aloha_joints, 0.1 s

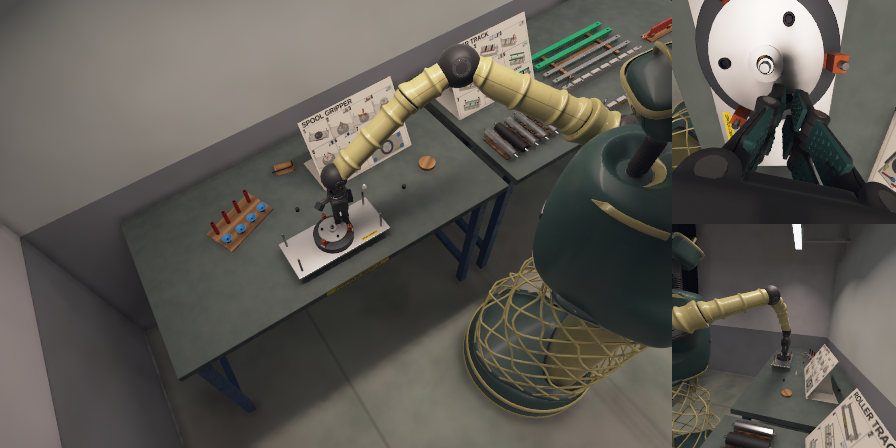R joints 116 -7 40 75 -43 -54 12, 808 169 959, 1 -1 -100, 67 -74 2, 9. Torso joints 706. Base. Camera 266 916 2289, 34 -44 -83, -88 -47 -11
[2.019, -0.119, 0.697, 1.313, -0.750, -0.945, 0.209, 0.08, 0.706, 0.000, 0.000, 0.000]

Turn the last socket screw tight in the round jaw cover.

[2.061, -0.177, 0.613, 1.312, -0.611, -0.897, 0.613, 0.00, 0.706, 0.000, 0.000, 0.000]
